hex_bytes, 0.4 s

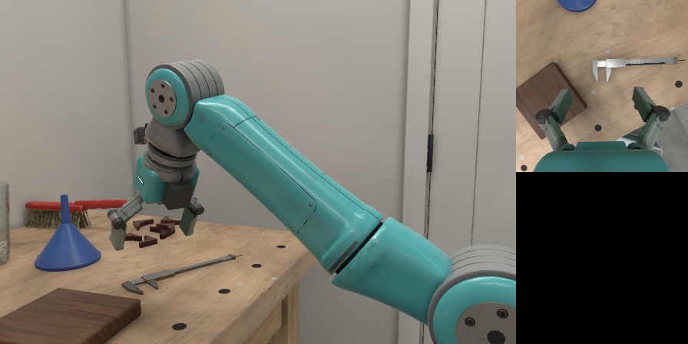R -156 181 616, -30 88 38, 78 0 62, 96. Camera 272, 0 14 99, 100 1 0

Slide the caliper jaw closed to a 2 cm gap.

7F880079E800800800000
